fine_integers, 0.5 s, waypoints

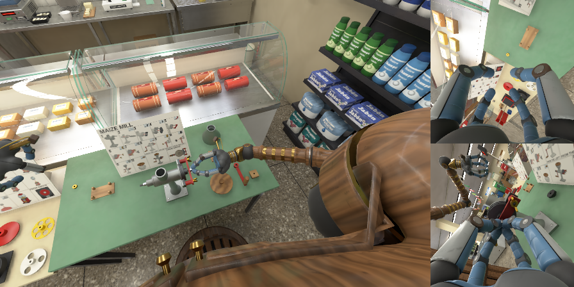R 457 -46 188, 0 100 -1, -32 -1 -95, 4, tips 0 -13 176, 12 0 176, 0 11 175, -12 -1 175. L 564 517 385, 37 21 -91, -35 -87 -34, 56, tips 0 38 179, 38 0 179, 0 -38 179, -38 0 179. Base. Camera 101 -25 901, 53 -19 -82, -34 -94 0
45652,-4614,18816,-15629,2523,2552,403,0,-1288,17557,1201,-40,17559,24,1075,17465,-1160,-111,17472,56365,51688,38516,-27495,5939,-4622,5581,0,3785,17856,3752,0,17896,0,-3757,17898,-3751,-2,17898,0,0,0

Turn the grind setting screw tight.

45785,-4192,18872,-15329,3983,3942,0,0,720,16152,-1901,-19,15159,-20,-1838,15254,1761,22,15263,56409,51843,38428,-27514,5925,-4668,5609,0,3774,17855,3747,0,17824,0,-3751,17826,-3747,-2,17827,25,31,12
